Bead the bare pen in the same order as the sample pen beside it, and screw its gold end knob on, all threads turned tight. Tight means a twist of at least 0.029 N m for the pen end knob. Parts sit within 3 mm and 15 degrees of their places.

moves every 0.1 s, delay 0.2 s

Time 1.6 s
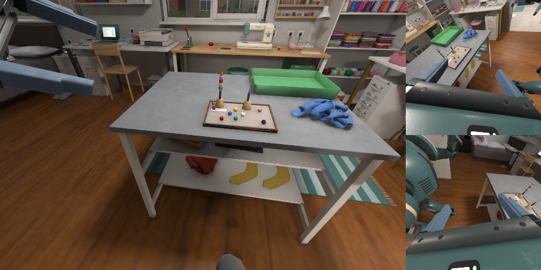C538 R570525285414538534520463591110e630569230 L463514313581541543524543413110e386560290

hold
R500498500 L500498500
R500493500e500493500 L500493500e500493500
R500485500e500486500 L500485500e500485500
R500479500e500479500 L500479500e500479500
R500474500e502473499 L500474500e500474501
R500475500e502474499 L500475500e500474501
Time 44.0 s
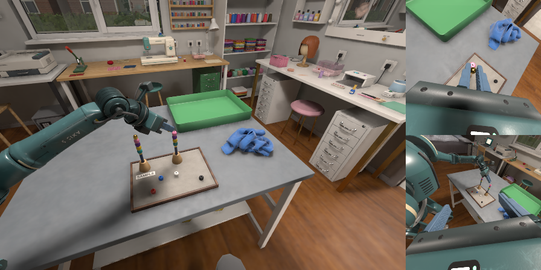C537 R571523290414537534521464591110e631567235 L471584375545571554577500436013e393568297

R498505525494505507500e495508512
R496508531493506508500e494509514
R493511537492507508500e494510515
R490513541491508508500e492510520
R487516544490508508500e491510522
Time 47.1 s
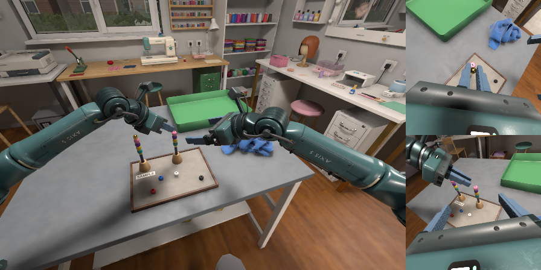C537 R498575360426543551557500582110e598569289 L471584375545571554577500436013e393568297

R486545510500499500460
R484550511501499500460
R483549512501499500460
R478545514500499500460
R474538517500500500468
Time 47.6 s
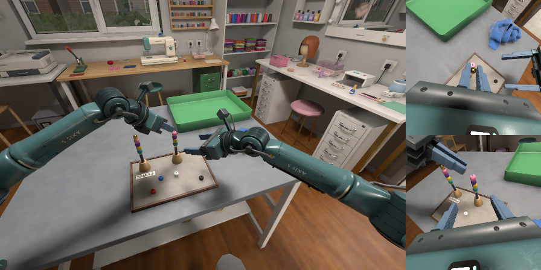C537 R492594365425544550555500583071e591577289 L471584376545571554577500436013e393568297

R475526516
R481515513
R490505508
R497501503
hold
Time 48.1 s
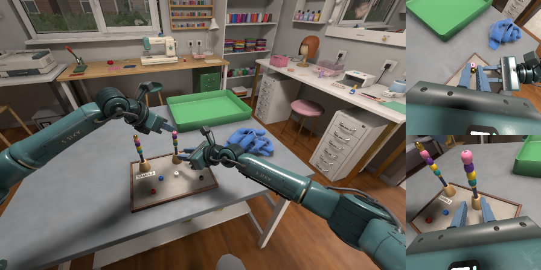C537 R480612372425543549555500584030e575582292 L471584375545571554577500436013e394568297

hold
R498499502 L504501505
R496498505 L508502510
R493498509 L508503510
R492499510 L505503507
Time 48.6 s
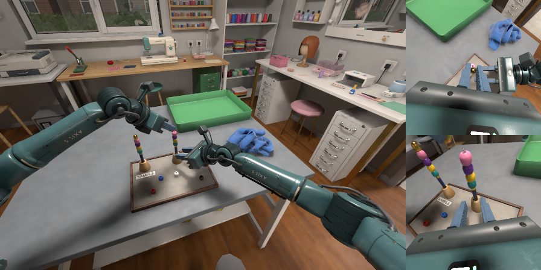C537 R479612374425543550555500584030e573582293 L472585377545571554577500436013e394568298

R490499509 L503503503
R490499508 L501504501
R492499506 L500504500
R494499504500500500470 L500504500
R497500502 L500504500
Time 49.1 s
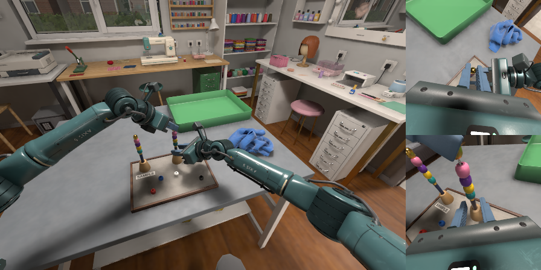C537 R474611378425544549555500584030e566580295 L474587379545571554577500436013e397569300

L500504500
hold
hold
hold
L500502500499499500510
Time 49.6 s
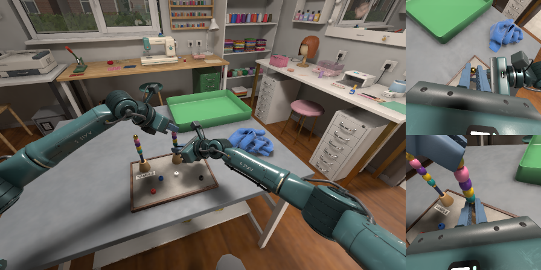C537 R473611379425543549555500584010e564580296 L474588380545571554577500436013e397570300

hold
L501501500500500500500
hold
L500495500500500501500
L500489501498499501500
L501488501495498503500
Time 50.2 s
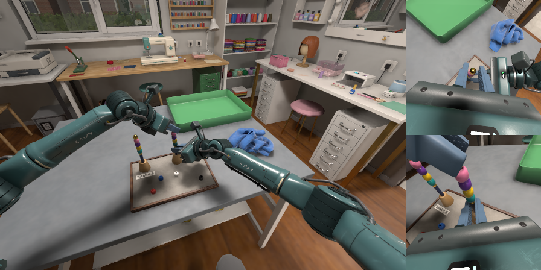C537 R473611379425543549555500584010e564580296 L474588379545571554577500436023e398570300

L500493501491495505500
L498498500487493507500
L498500500486492508500
L499501500486492508500
L499500499486492508500
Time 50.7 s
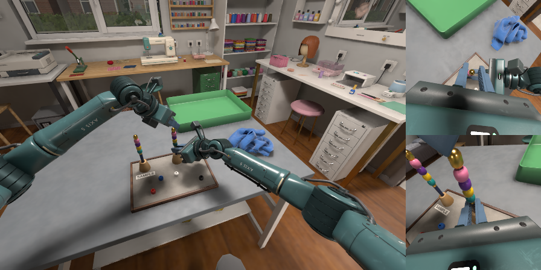C537 R473611379425543549555500584010e564580296 L474584380537580547581497442023e402566306

L499500499486492508500
L499499499486492508500
L499499500486492508500
L499499500486493508500
L499499499486493508500
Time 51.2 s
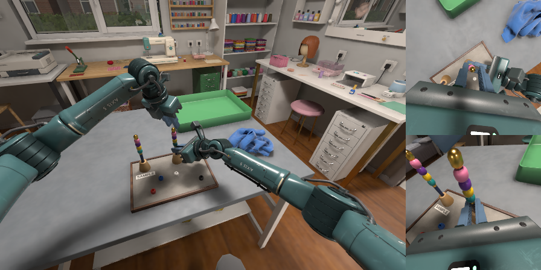C537 R473611379425543549555500584010e564580296 L473584379516595526590496457023e417558316

L500499498487492508500
L500499499489493507500e521484508
L500499499491495505500
L499499500495497503500
L500500500498499501500
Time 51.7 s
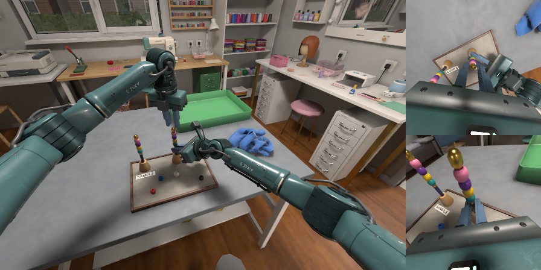C537 R473611379425543549555500584010e564580296 L473584378502600505595499468023e427551320

hold
hold
L500505500
L500509499
L500511499
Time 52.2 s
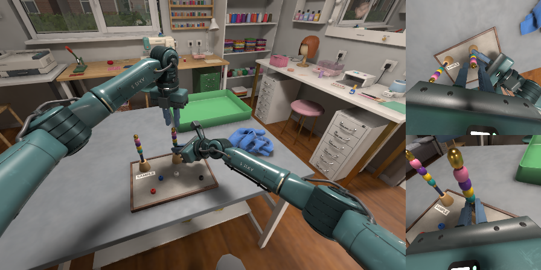C537 R473611379425543549555500584010e564580296 L473583378500600500596500471023e430549321

L500510499
L500506500
L500502500
hold
L500500500500500500485
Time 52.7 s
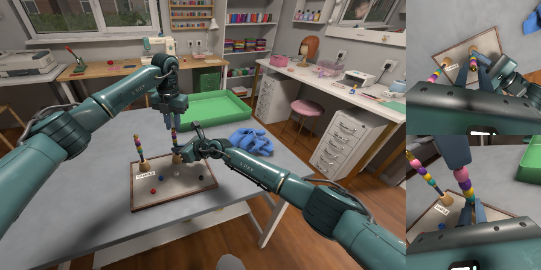C537 R473611379425543549555500584010e564580296 L473588378500600500596500471023e429552320

hold
hold
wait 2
L500501500500500500495
L500501500500502500500
L500501500500511500500
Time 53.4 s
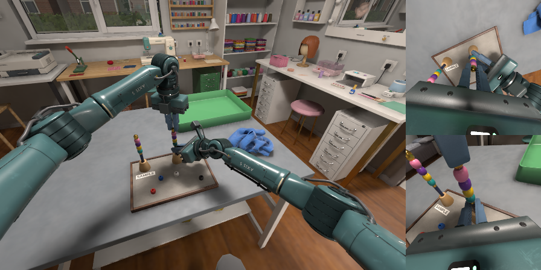C537 R473611379425543549555500584010e564580296 L473588378500600500596500471013e429552320

L500501500500523500500
L500501500500538500500
L500501500500549500500
L500501500500554501500
L500501501500556501500
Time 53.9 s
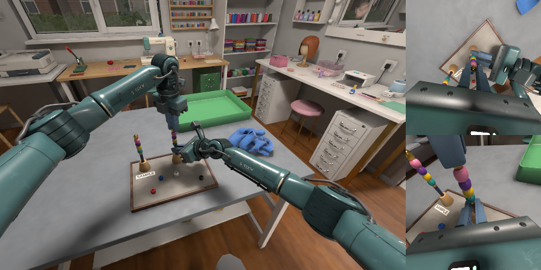C537 R473611379425544549555500584010e564580296 L473588378500600500568500427013e428551320

L499501501500556500500
L499501501500556500500
L499501501500556500500
L500501501500556501500
L499501501500556501500
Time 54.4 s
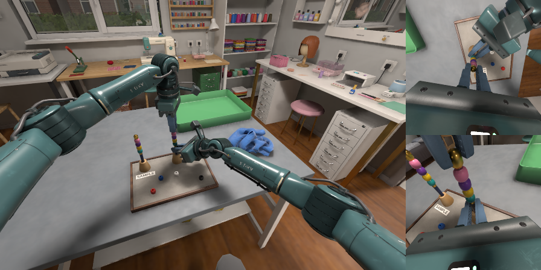C537 R473611379425544549555500584010e564580296 L473588378500600500472500404013e428548321

L499501501500556500500
L499501501500556500500
L500501501500556500500
L500501501500556500500
L500501501500554500500
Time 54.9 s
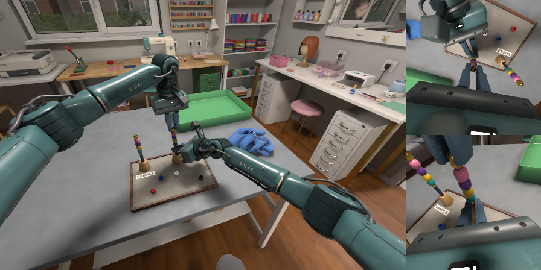C537 R473611379425544549555500584010e564580296 L473588378500600500403500475013e427546321

L500501501500544500500
L500501501501531500500
L500501501501517500500
hold
hold
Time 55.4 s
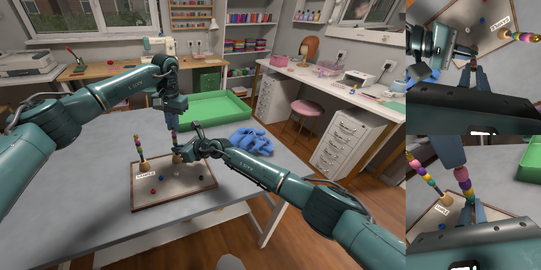C537 R473611379425544549555500584010e564580296 L473588378500600500409500541013e427545321

hold
L501501501500485500510
L501501501500470500507
L501501500500457500500
L500500500501448500500
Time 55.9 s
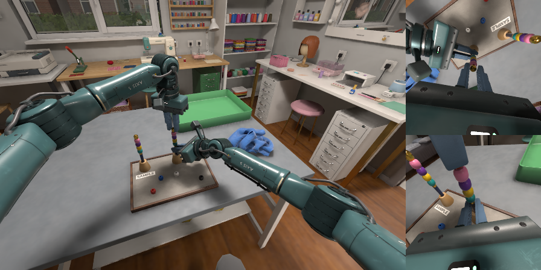C537 R473611379425544549555500584010e564580296 L473588378500600500405500530022e427545321

L500499500501444500500
L500499500500443500500e502505500
L500500500500443500500
L500501500500444500500
L500500500500444500500
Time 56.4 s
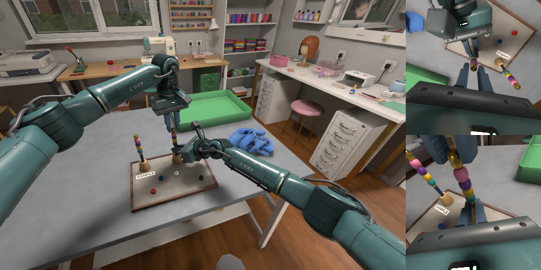C537 R473611379425543549555500584010e564580296 L473588378500600500421500439020e427547321

L500500501500444500500
L500500501501443500500
L500500500501443500500
L500500499500444499500
L500500500500444499500
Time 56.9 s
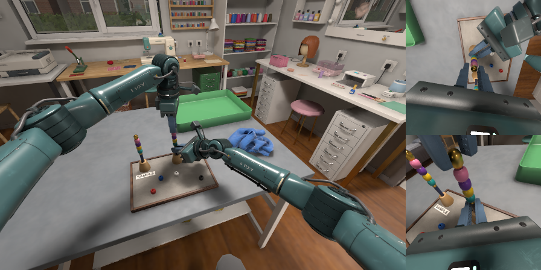C537 R473611379425543549555500584010e564580296 L473588378499600500513500401020e428548321

L500500500500443500500
L500500500500443500500e503507500
L500500500500444500500
L500501500500444500500
L501500500500444500500
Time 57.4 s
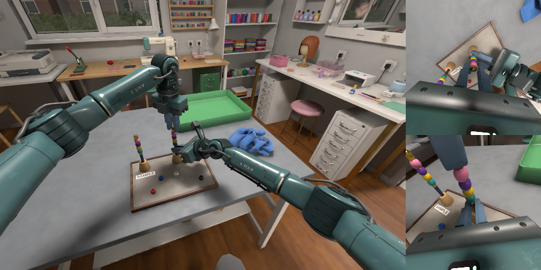C537 R473611379425543549555500584010e564580296 L473588378500600500596500471020e428551320

L501500500500443500500e500498500
L500500500500443500500
L499500501500445500500
L500500500500453500500
L500500500500466500488
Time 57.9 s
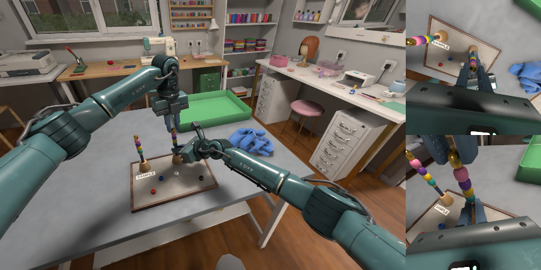C537 R473611379425543549555500584010e564580296 L473588378500600500580500560020e429552320

L500500500500494500500
L500500500500523500500
L500500500500544500500
L500500500500553500500
L500500500500556500500
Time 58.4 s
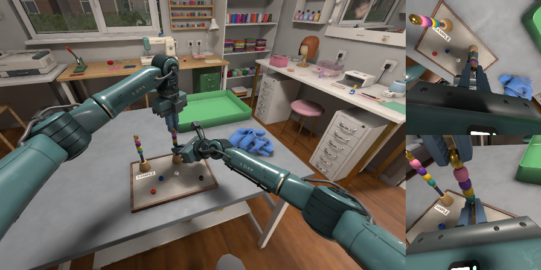C537 R473611379425543549555500584010e564580296 L473588378500600500571500571014e429552320

L500500500500557500500
L500500500500556500500
L500500500500556501500
L500501501500557501500
L500501501500557500500
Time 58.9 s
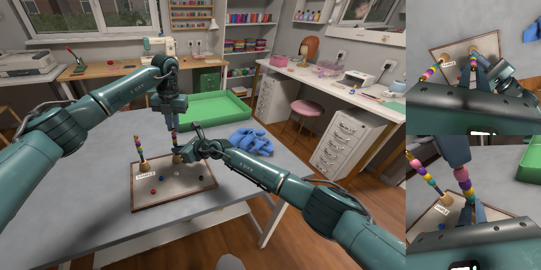C537 R473611379425543549555500584010e564580296 L473588378500600500597500476013e428550320

L500500500500556500500
L500500500500556500500
L500501500500556500500
L500501501500556500500
L500501501500557500500
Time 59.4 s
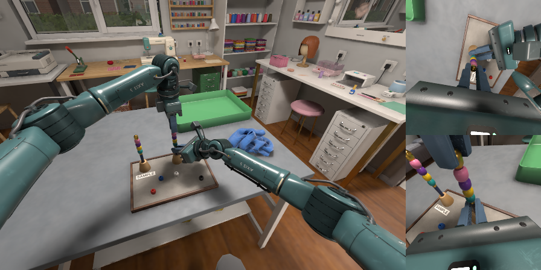C537 R473611379425543549555500584010e564580296 L473588378500600500518500402013e427547321

L500501501500557500500
L500501500500556500500
L500501500500556500500
L500501500500557500500
L500501501500557500500
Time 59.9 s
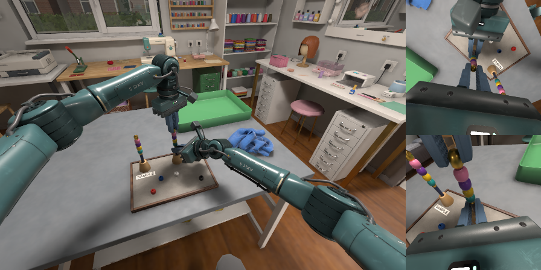C537 R473611379425543549555500584010e564580296 L473588378500600500424500435013e427545321

L500501501500556500500
L500501501500555500500
L500501500500549500500
L500501500500540500500
L500501501500524500500
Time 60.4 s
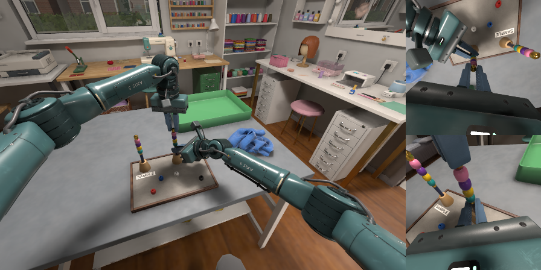C537 R473611379425544549555500584010e564580296 L473588378500600500402500522013e426544321

hold
hold
hold
L500500500501484500510e501505501
L500500500501467500507
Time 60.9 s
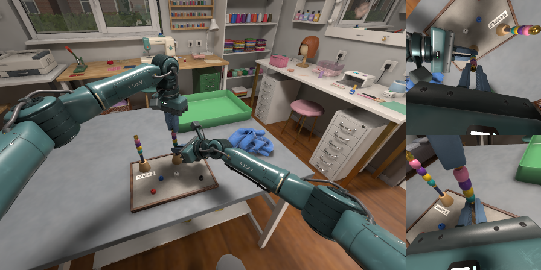C537 R473611379425544549555500584010e564580296 L473588378500600500413500549013e426544321

L500501500500454500500
L500500501500447500500
L501500500500444500500
L500500500500444500500
L500500500500444500500
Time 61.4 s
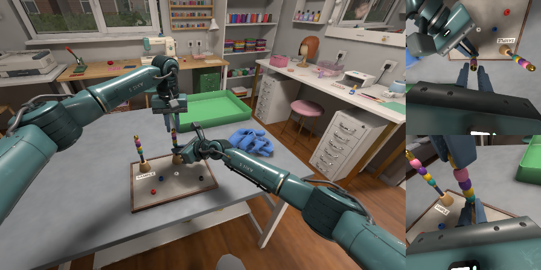C537 R468612373424543549554500584010e559581290 L468589372500600500402500478020e422547314

L500500500500443500500
L500500500500443500500
L500500500500444500500
L500500500500444500500
L500500500500443500500
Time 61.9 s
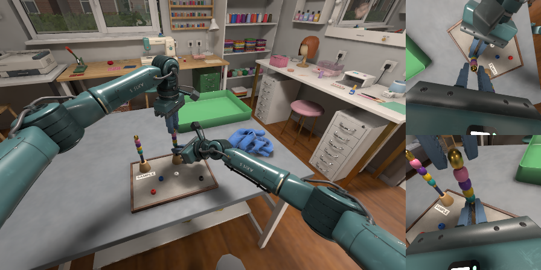C537 R468612373424543549554500584010e559581290 L468589372500600500470500405020e423548314

L500500500501443500500
L500500500501444500500
L500500500500444500500
L500500500500443500500
L500500500500443500500
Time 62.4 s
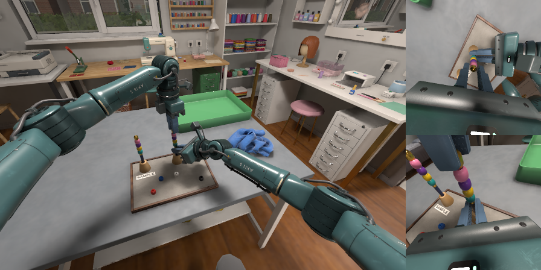C537 R468612373424543549554500584010e559581290 L468589372500600500567500426020e423549314

L500500500500444500500
L500500501500444500500
L501500500500444500500
L501500500500444500500
L500500500501445500500
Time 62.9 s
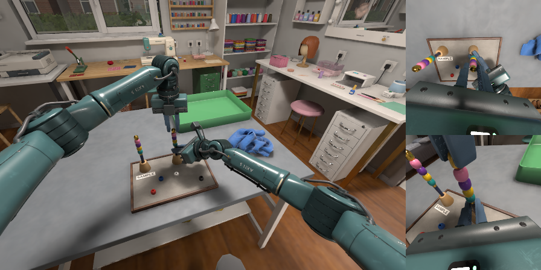C537 R468612373424543549554500584010e559581290 L468589372500600500598500521020e424551314

L500500500500451500500e502508499
L499500500500462500488
L500500500500492500500
L500500500500523500500
L500500500500543500500
